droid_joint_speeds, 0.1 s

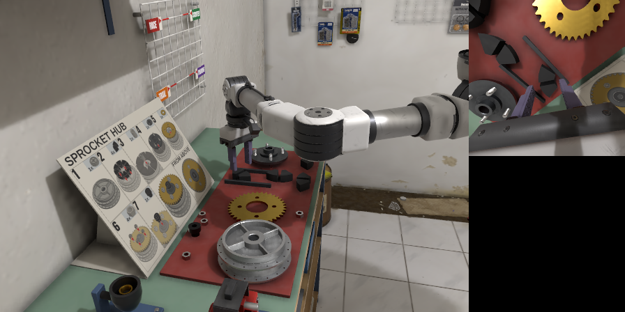R joints -53 87 88 87 -87 -92 -23, 802 96 65, 0 0 -100, 18 98 0, 49. Torso joints 654. Base. Camera 193 902 558, 56 -71 -42, -80 -60 -5

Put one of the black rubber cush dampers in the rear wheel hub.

[0.00, -0.06, 0.04, 0.00, 0.06, 0.04, 0.09, 0.55, 0.000, 0.000, 0.000, 0.00]
